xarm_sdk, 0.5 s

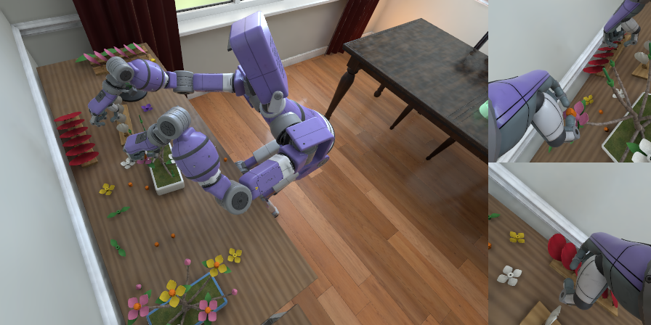R 712 -234 157, 5 1 -100, 97 26 5, 9, tips 17 30 106, 17 65 108, 6 43 74, -10 40 66. L 623 37 243, 8 -3 -100, -92 39 -8, 8, tips 17 -30 106, 18 -64 107, 7 -43 72, -10 -40 64. Base. Camera 594 555 923, -32 -46 -83, -90 43 11
right.set_servo_cartesian([712.1, -233.9, 157.1, 176.9, 0.0, 104.9])
right.set_gripper_position(82)
right.move_thumb(17.4, 29.5, 106.4)
right.move_index(17.5, 64.5, 108.0)
right.move_middle(5.8, 43.1, 73.7)
right.move_ring(-10.1, 40.2, 65.7)
left.set_servo_cartesian([622.8, 36.5, 242.7, -175.2, 0.0, -112.9])
left.set_gripper_position(74)
left.move_thumb(17.5, -30.2, 106.1)
left.move_index(18.1, -63.8, 107.5)
left.move_middle(6.6, -43.4, 71.9)
left.move_ring(-9.9, -40.1, 64.2)
base.move(0.0, 0.0, 0.0)

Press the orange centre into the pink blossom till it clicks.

right.set_servo_cartesian([712.2, -234.1, 157.0, 176.9, 0.0, 104.9])
right.set_gripper_position(81)
right.move_thumb(17.4, 29.6, 106.3)
right.move_index(17.3, 64.4, 107.9)
right.move_middle(5.7, 43.2, 73.9)
right.move_ring(-10.1, 40.1, 64.9)
left.set_servo_cartesian([607.4, 44.6, 252.3, -180.0, 0.0, -113.0])
left.set_gripper_position(76)
left.move_thumb(17.4, -30.0, 105.9)
left.move_index(18.2, -63.9, 107.5)
left.move_middle(6.6, -43.6, 74.2)
left.move_ring(-9.9, -40.1, 65.8)
